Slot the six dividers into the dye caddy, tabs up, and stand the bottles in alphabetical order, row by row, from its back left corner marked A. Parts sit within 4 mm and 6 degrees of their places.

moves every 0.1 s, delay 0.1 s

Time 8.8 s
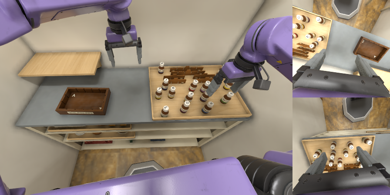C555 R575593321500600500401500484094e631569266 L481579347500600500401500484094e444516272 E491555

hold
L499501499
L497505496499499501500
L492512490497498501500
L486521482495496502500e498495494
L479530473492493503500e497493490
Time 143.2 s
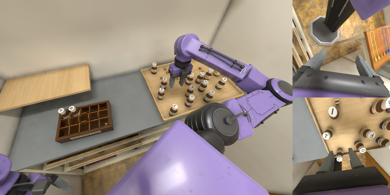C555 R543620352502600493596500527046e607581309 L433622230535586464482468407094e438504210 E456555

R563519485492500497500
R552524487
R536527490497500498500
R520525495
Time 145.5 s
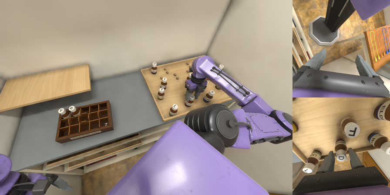C555 R567643346505598483596500526046e611595286 L433622230535586464482468407094e438504211 E456555

R500500500500500500460
R500500500500500500468
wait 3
R500486500
R497471500
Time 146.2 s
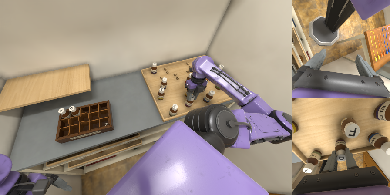C555 R567643346505598483596500526028e611596286 L433622230535586464482468407094e438504211 E456555

R485457499500502500500
R470453499500505500500
R453458499500510500500
R442468499500514500500
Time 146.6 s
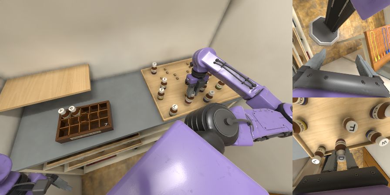C555 R563631346504598483597500524028e612587290 L433622230535586464482468407094e438504211 E456555

R435478499499518500500
R432484498499521500500
R430488498500523501500
R429491497500523501500
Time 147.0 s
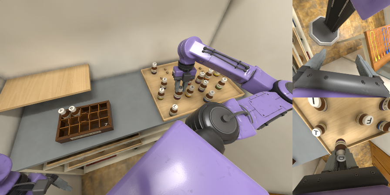C555 R542621346502598482600499505028e609578307 L433622230535586464482468407094e438504211 E456555

R429494496500523501500
R429495496500523501500
R429497496500524501500
R429498495501524500500
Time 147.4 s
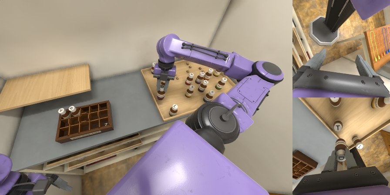C555 R518619345497598482598499478028e598574325 L433622230535587464482468407094e438504211 E456555

R429499494501524500500
R429499493501523501500
R429500493501523501500
R429500493501523501500
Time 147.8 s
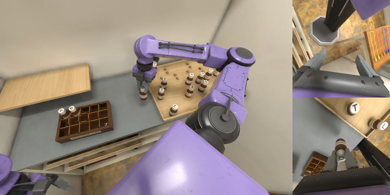C555 R497618343493598484589499455028e581571340 L433622230535587464482468407094e438504211 E456555

R430500492501523501500
R430500491500524501500e438492518
R430500490500524501500e436493513
R430500489501524501500e435493508
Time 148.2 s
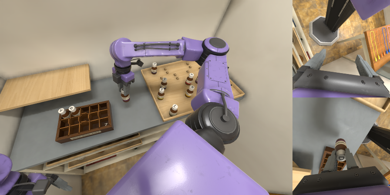C555 R470618340489598487572499430028e560567349 L433622230535586464482468407094e438504210 E456555

R430501489501523501500e434492503
R431501488501523501500e435492498
R431502488501522501500e435494493
R432503488501521501500e436495488
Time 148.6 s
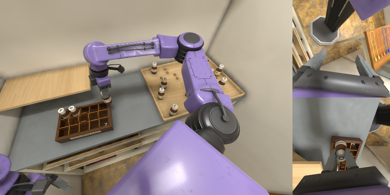C555 R449618336486599490553499415028e537564350 L433621230535587464482468407094e438504210 E456555

R433505488501517501500e437498483
R437507488501513501500e442502480
R449510490501508501500e454505481
R463513494
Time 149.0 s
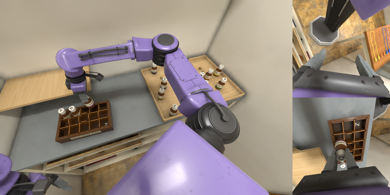C555 R423620331484599494531499405028e515564345 L433622230535586464482468407094e438504211 E456555

R480513498
R492510501501501501500
R498506502
hold
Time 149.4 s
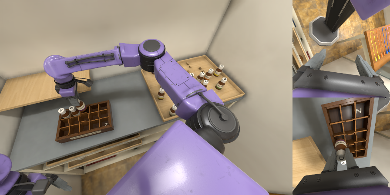C555 R413625329483598495527499404028e506566341 L433622230535586464482468407094e438504210 E456555

hold
hold
hold
hold
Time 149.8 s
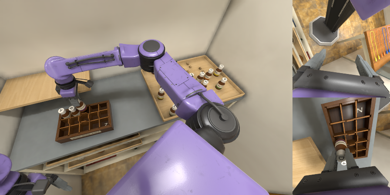C555 R413625329483598495527500404028e506566341 L433622230535586464482468407094e438504211 E456555

hold
R500503501
R500507501
R500513501
R500516500500500501500
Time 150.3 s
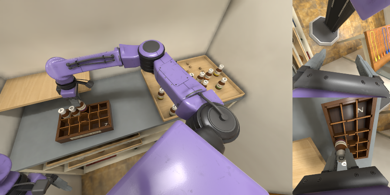C555 R413626329483598495527500404028e506567341 L433622230535586464482468407094e438504211 E456555

R501520500
R501522500
R501524500e500514501
R500524500
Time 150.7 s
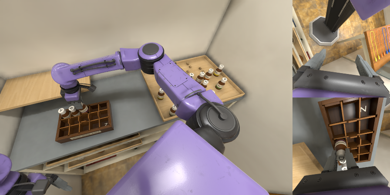C555 R413634329482598495527500404028e506569341 L433622230535586464482468407094e438504210 E456555

R500520499
R500514500
R500507500
hold
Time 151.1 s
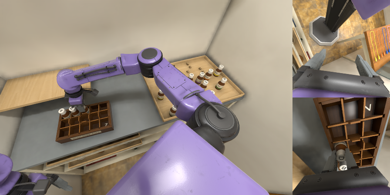C555 R413641329482598495527500404028e505574341 L433622230535586464482468407094e438504211 E456555

hold
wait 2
R500501500500500500510
R500501500500500500509
hold
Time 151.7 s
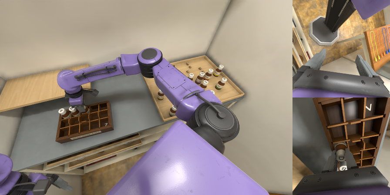C555 R413641329482598495527500404038e505574341 L433622230535586464482468407094e438504211 E456555

hold
R500491500
R500477500
R512468503500501500500e513484507
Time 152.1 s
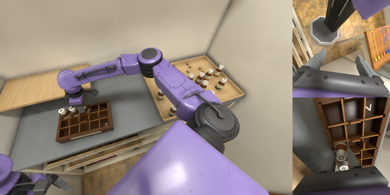C555 R413641329482598495527500404037e505574341 L433622230535586464482468407094e438504211 E456555

R532468508500502499500e532484515
R551475513500504498500e548485520
R563482517500505498500e557486520
R568489518500508497509e562489517
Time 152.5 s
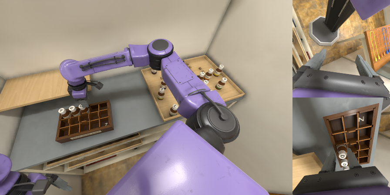C555 R424629332483598496524501403037e514568346 L433622230535586464482468407094e438504211 E456555

R570494518500510495500e561490512
R571496517500512494500e563494508
R571497517500513494500e562496503
R571498518500514494500e564500499
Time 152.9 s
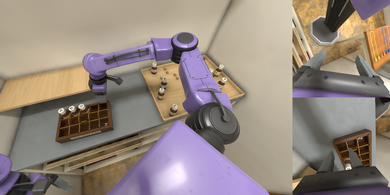C555 R445627338486599498514500401046e535564350 L433622230535586464482468407094e438504211 E456555

R571499518500514494500
R571500518500514494500
R571500517500513494500
R571500517500513494500
